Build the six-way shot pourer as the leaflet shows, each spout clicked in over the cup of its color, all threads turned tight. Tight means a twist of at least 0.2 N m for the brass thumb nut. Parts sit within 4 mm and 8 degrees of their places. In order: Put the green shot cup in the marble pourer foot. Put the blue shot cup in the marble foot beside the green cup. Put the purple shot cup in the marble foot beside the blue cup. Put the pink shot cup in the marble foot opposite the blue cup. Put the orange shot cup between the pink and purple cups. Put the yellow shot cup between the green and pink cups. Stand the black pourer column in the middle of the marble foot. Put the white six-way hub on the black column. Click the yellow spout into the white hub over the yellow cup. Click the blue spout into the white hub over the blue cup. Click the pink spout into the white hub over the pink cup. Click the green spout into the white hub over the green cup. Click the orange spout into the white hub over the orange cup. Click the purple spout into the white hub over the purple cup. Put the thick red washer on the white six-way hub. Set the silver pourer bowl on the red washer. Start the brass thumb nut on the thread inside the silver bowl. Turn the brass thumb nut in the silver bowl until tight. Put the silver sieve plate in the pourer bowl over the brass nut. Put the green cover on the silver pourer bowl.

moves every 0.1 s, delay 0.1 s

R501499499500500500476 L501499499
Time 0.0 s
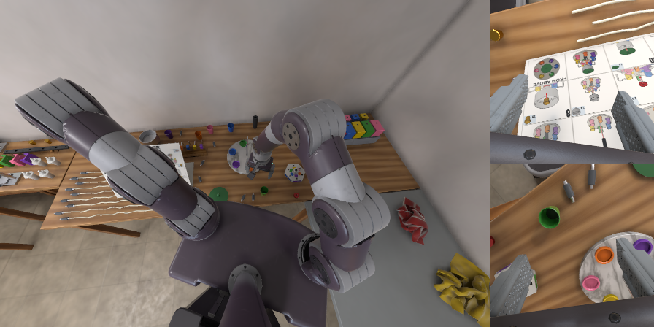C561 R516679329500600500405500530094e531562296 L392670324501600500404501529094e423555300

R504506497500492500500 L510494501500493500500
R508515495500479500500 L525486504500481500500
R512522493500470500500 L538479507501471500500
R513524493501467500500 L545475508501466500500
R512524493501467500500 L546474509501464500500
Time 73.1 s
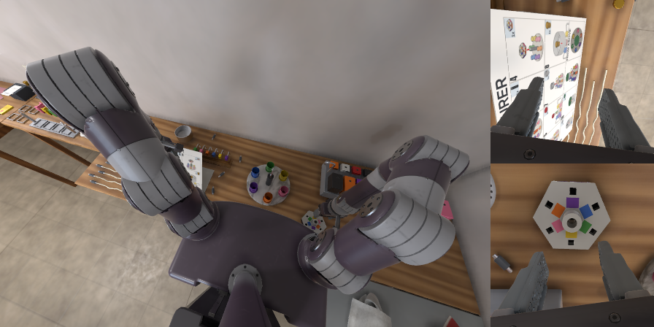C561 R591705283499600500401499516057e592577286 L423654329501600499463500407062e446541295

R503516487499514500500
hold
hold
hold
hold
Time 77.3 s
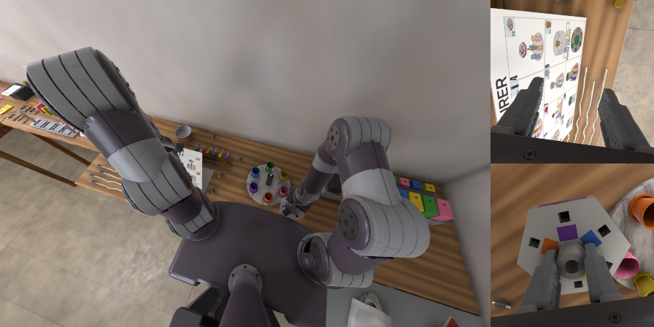C561 R553696295501600499426501567030e556570296 L423654329501600499463500407062e446541295

R454472517500515501500e465476487
R455470517500515501500e472477480
R456466517500515501500
R460462515500515500500
R465462510500514501500
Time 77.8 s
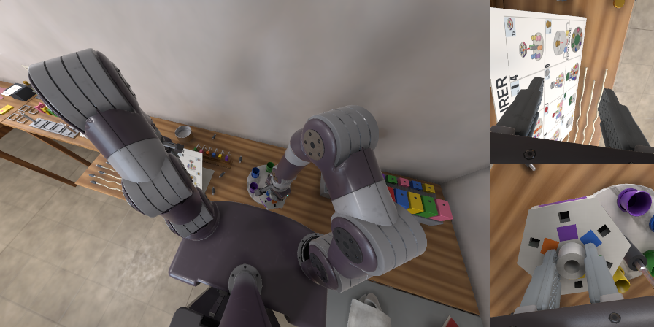C561 R530681304501600500447501585030e538558287 L424655329501600499463499407062e446541295

R475463508500513501500
R486467505500510501500
R494479502500506501500
R499492500
hold
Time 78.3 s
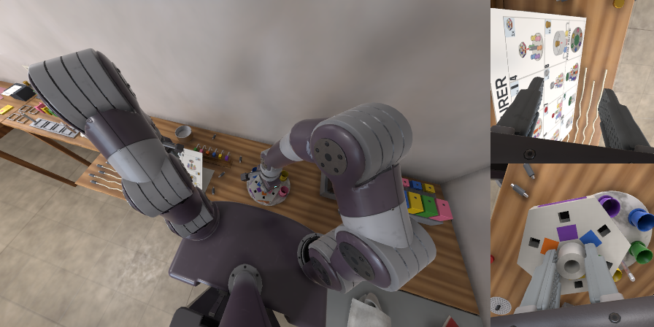C561 R521667307500600500462500593030e536548277 L424655329501600499463500407062e446541295

hold
R507499514
R515500529
R520501540
R522502544
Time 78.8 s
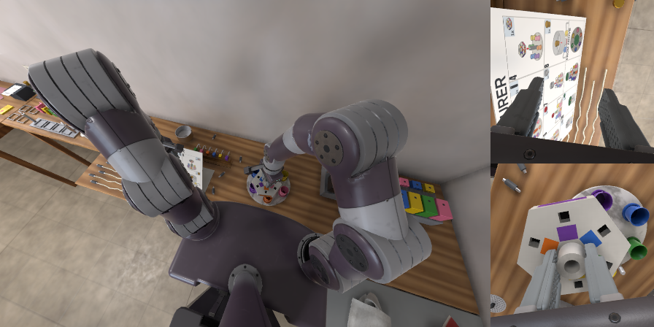C561 R525667315500600499462501593030e538549281 L424655329501600499463500407062e447541295

R522502543
R520502539
R516504531
R512507523
R507510513
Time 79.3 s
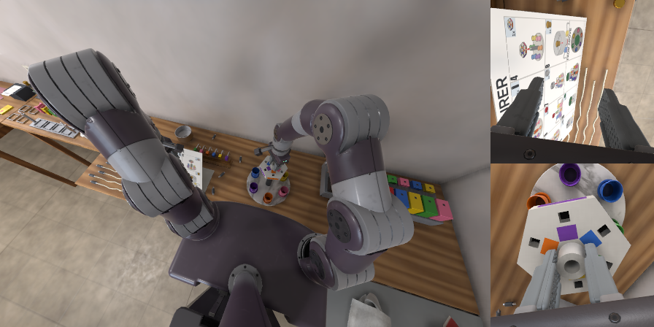C561 R534669335500600499462501593030e543556292 L423655329501600499463500407062e446541295

R503513504
R501515499
R501516498
R500516499
R501516499
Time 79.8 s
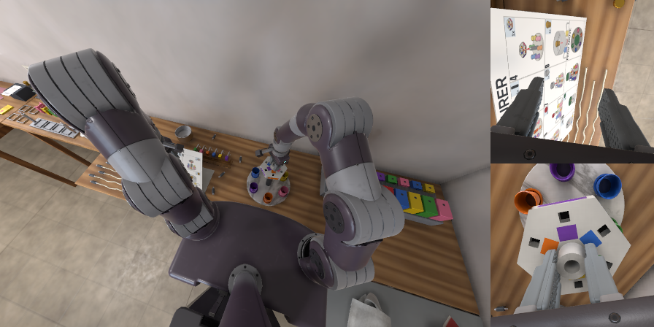C561 R535678337500600500462500593030e543562298 L423655329501600499463500407062e446541295

R501518499
R501520498
R500521499
R501521498
R501520498
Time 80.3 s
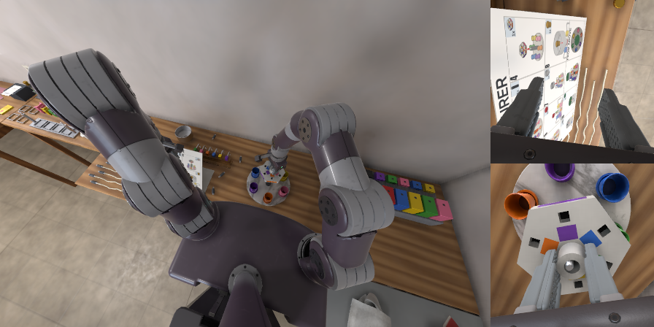C561 R535689337500600499462500593030e542569303 L423655329501600499463500407062e446541295

R501517499
R501509499
R501504500
R501499500501501500500
hold
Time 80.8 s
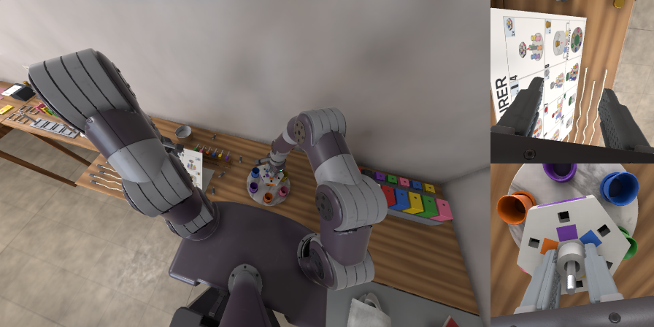C561 R535695337500600499462501593030e541575306 L424655329501600499463500407062e446541295

hold
R500502500
R500506500
R501507500
R501507500500500500519
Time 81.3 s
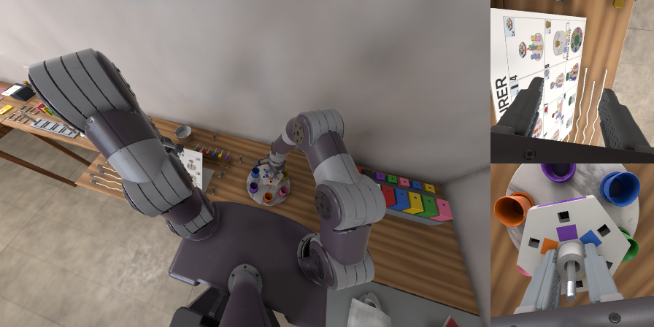C561 R535697337500600500463500593030e541576307 L424655329501600499463500407062e446541295

hold
R501501499
hold
hold
hold
hold
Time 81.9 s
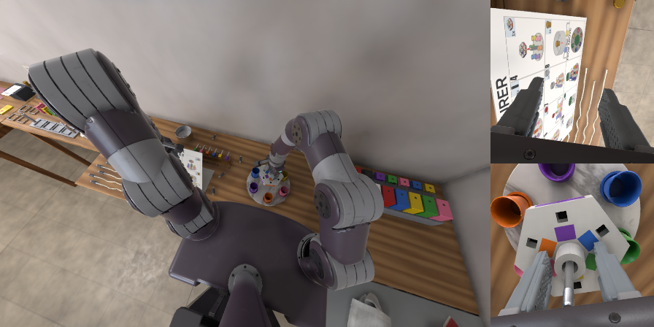C561 R535698337500600499463500593049e541578308 L424655329501600499463500407062e446541295

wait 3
R501499498
hold
R501499498
hold
hold
R501488499 L511499512500508500473
R503476498 L522498527500516500500
